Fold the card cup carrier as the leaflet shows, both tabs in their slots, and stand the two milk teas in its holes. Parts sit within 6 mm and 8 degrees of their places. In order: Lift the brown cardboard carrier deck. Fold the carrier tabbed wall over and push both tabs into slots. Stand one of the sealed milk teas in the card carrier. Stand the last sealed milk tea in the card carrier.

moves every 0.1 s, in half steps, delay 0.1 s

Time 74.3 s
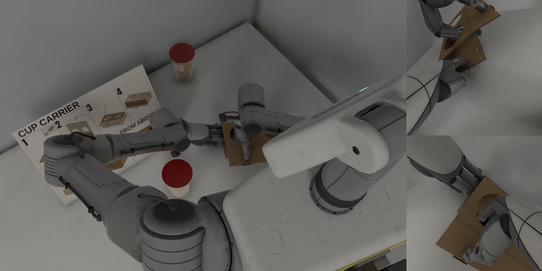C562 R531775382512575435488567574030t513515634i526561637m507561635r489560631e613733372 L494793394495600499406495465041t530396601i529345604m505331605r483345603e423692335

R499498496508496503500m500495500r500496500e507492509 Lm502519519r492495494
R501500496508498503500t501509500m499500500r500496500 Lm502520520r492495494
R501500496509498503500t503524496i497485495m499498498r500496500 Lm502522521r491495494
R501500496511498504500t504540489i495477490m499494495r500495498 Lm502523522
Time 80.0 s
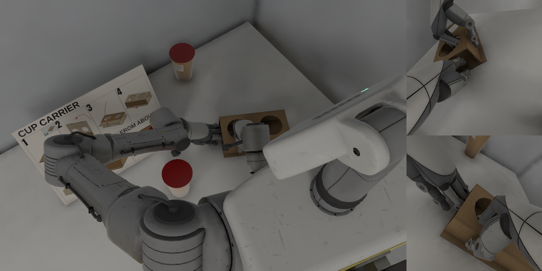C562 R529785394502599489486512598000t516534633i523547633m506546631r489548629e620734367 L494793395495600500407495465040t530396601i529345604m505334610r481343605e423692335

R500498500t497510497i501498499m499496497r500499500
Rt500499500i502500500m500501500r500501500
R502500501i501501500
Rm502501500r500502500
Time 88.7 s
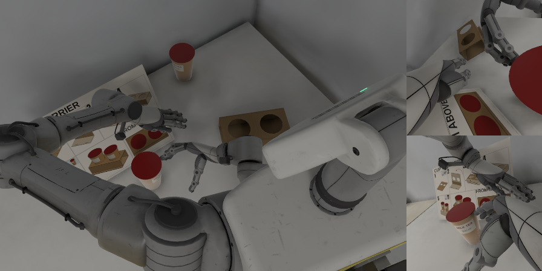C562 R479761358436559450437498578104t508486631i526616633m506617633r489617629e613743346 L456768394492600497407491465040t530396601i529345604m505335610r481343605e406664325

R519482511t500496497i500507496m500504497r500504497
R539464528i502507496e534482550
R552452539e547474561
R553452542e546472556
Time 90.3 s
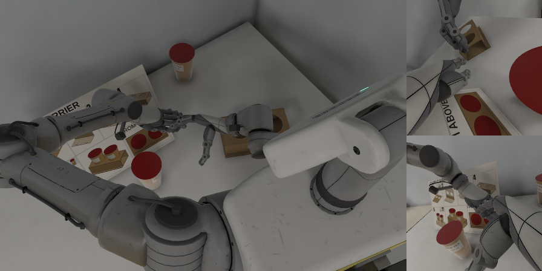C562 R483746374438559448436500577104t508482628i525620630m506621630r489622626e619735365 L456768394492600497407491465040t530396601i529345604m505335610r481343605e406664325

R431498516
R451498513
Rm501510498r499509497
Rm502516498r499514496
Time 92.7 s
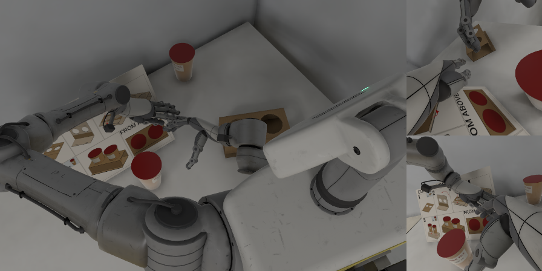C562 R480744371429559462453499588104t508484629i525619631m507620632r489620627e609743346 L451761396497600495407495463040t530396601i529344604m505335610r481343605e404662322

R477512498498516499500 L486426527i500501501e499462508
R481512500498514499500 L489422537e505462521
L495422545i500501501
L499422552
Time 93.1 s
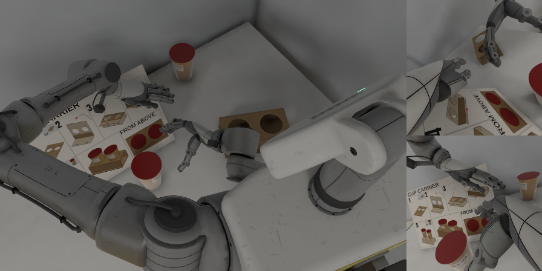C562 R475747371425559469463501593104t508483629i525619631m507619632r489620627e602746336 L447744403497600495407496463040t530396601i529345604m505335610r481343605e404654323

L499422557
L501436547
L500468523
L501490504
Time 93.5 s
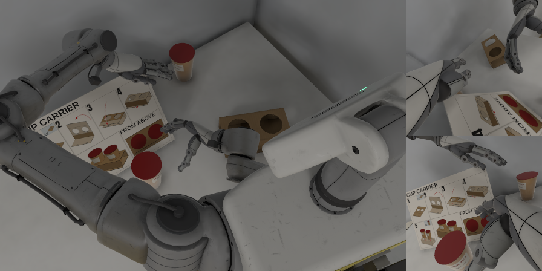C562 R475747371425559470463501593104t508483629i525619631m507619632r489620627e602746336 L447730413497600495407496463039t530396601i529345604m505335610r481343605e406649329

hold
hold
hold
hold
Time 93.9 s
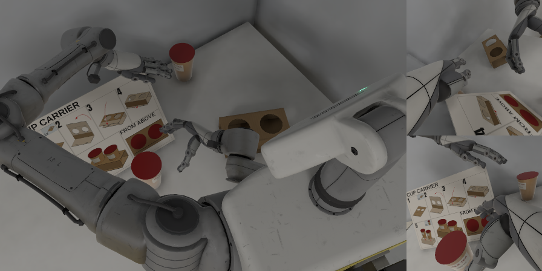C562 R475746371425559470463501593104t508483629i525619631m507619632r489620627e602746335 L447730413497600495407495463039t530396601i529345604m505335610r481343605e407649329

L504498499
L504498499
R503498499 L504498499
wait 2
R471524486502502501500t500503501i500498501m500497501r500498502
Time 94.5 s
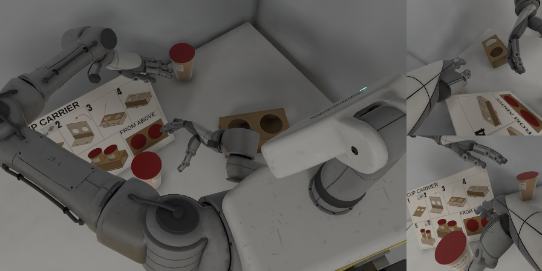C562 R475747371425559470463501593104t508483629i525619631m507619632r489620627e602746336 L447730413497600495407495463039t530396601i529345604m505335610r481343605e407649329

R441546475502504501500t500504501m500498500
R434550471501504503500t500515504i499493503m500495501
R443542474t500500501i500499501m500499501e450498474
R451540477t499505502i500497501m500498501r500499500e461496503
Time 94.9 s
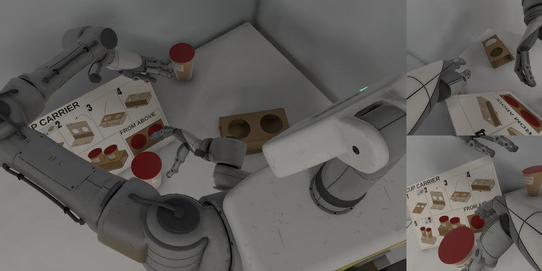C562 R467753368424559471465500594104t508486630i525617632m507617632r489618629e593746329 L447730414497600495407495463039t530396601i529345604m505335610r481343605e407649329

R456534481t499493498i500502499m500501500e467494522
R474522489m500501500e479494518
R493506495500500500500
Ri500501500
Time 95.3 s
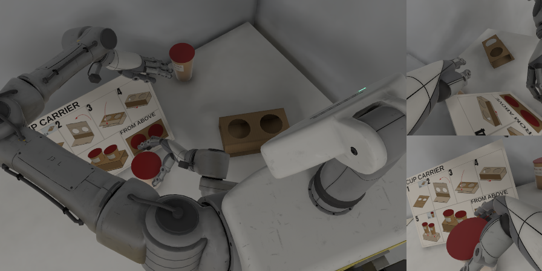C562 R456761364424558472465500594104t509488631i525615633m506616633r489617629e587745330 L447730414497600495407495463039t530396601i529345604m505335610r481343605e407649329

hold
hold
hold
Rt500503502i500497502m500497502r500497502
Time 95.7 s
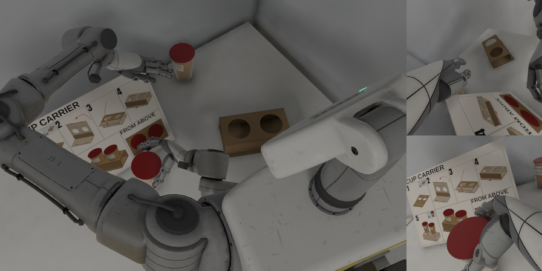C562 R456761364424559472465500594104t508485630i525616633m507617633r489617629e587745330 L447730413497600495407495463039t530396601i529345604m505335610r481343605e407649329

Rt501506503i500494503m500493502r500494502
Rt501509503i500490503m500490502r500491502
Rt502511502i500489502m500489501r500489501
Rt500499500i500489500m500489500r500489500
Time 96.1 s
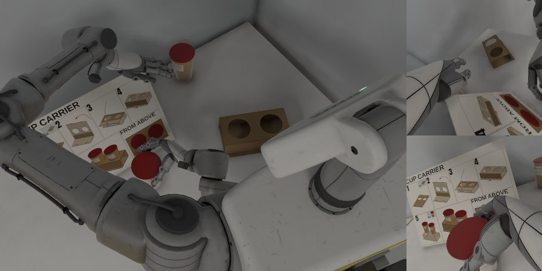C562 R456761364424559472465500594100t509492633i525608636m506608635r489609631e587745330 L447730413497600495407495463039t530396601i529345604m505335610r481343605e407649329

Rt499494498i500491499m500489500r500489500
Ri500491499m500489500r500489500
Ri500491500m500489500r500489500
Ri500490500m500489500r500489500
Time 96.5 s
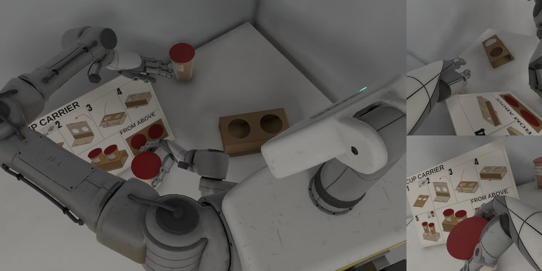C562 R456761364424559472465500594091t509488632i524595635m506594636r489595631e587745330 L447730413497600495407495463039t530396601i529345604m505335610r481343605e407649329

Rt500501500i500499500m500500499r500495500
Rt500512503i500496500m500500499
Rt500530504i499488499m500496499
Rt501545501i499478497m500489498
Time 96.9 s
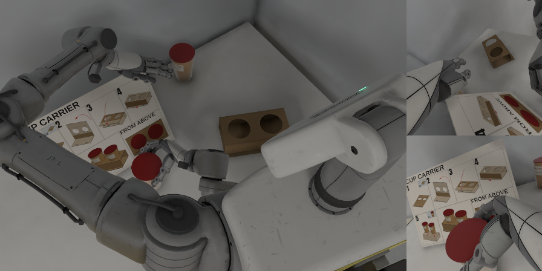C562 R456761364424559472465500594083t509492633i525591635m506591635r489588631e587745330 L447730413497600495407495463039t530396601i529345604m505335610r481343605e407649329

Rt500542499i499475496m500488498
R500492500t501545499i498468494m500482497r500499500
R503482499t501544499r500496500e497498520
R503454499t501544499r500495500e500496544
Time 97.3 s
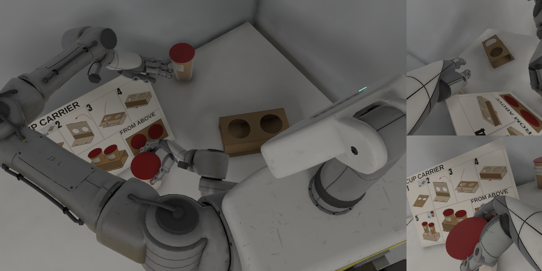C562 R456761364424559472465500594078t510497634i525592635m507590635r489588631e587745330 L447730413497600495407495463039t530396601i529345604m505335610r481343605e407649329

R504416499t501545499r500495500e494492553
R516396503500502500500t501546499r500494499e495492545
R538402513500504500500t500546499r500494499
R565430527500508500500t500546499
